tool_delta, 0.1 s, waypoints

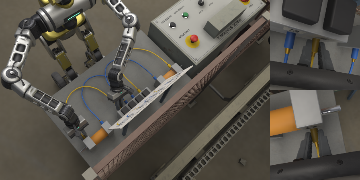R -152 1378 253, 33 87 -37, -74 -1 -68, 14. L 30 1379 420, 13 83 -55, -70 -31 -64, 14. Base. Camera 1442, 8 93 35, 100 -8 0

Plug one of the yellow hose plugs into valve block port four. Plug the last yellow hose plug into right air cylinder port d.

R499500499500501501486 L499500499500500500486 B500500500
